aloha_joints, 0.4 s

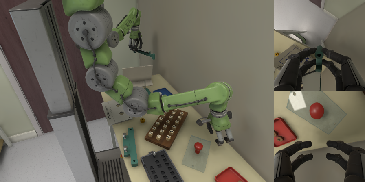R joints 20 3 28 75 144 115 39, 542 -352 889, 22 -3 -98, 12 99 -1, 34, tips 18 -25 130, 18 25 131, -18 25 130, -18 -25 131. L joints 45 -18 85 44 122 146 -69, 377 489 1009, 0 0 -100, 83 56 0, 11, tips 19 13 145, 18 -14 145, -18 -14 145, -18 13 146. Torso joints 788. Base. Camera 86 -784 1514, 18 81 -57, 97 -24 -4
[0.778, -0.309, 1.482, 0.776, 2.122, 2.542, -1.205, 0.09, 0.019, 0.013, 0.145, 0.018, -0.014, 0.145, -0.018, -0.014, 0.145, -0.018, 0.013, 0.146, 0.348, 0.053, 0.496, 1.312, 2.519, 2.009, 0.679, 0.27, 0.018, -0.025, 0.130, 0.018, 0.025, 0.131, -0.018, 0.025, 0.130, -0.018, -0.025, 0.131, 0.788, 0.000, 0.000, 0.000]

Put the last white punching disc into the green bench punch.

[0.782, -0.306, 1.485, 0.769, 2.125, 2.550, -1.211, 0.00, 0.018, -0.015, 0.130, 0.019, 0.028, 0.118, -0.017, 0.032, 0.107, -0.017, -0.033, 0.109, 0.089, -0.078, 0.510, 1.456, 2.458, 2.022, 0.932, 0.27, 0.018, -0.025, 0.131, 0.018, 0.026, 0.131, -0.018, 0.024, 0.131, -0.018, -0.025, 0.131, 0.788, 0.000, 0.000, 0.000]
